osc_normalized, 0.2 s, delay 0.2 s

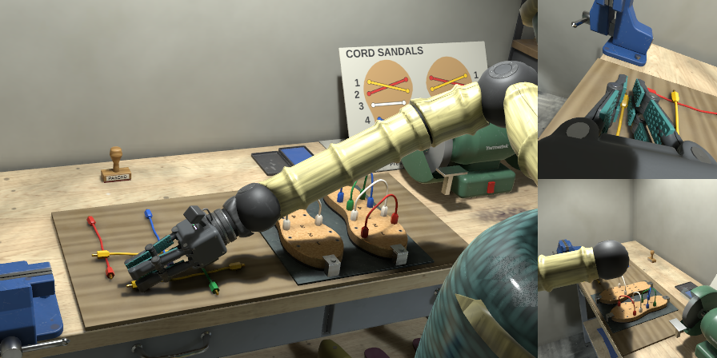R 770 65 889, 23 88 -42, 97 -25 0, 13. Camera -191 627 1652, 67 -58 -46, -62 -78 8

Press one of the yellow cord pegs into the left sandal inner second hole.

[-0.003, -0.037, 0.271, -0.077, 0.010, 0.012, 1.00]
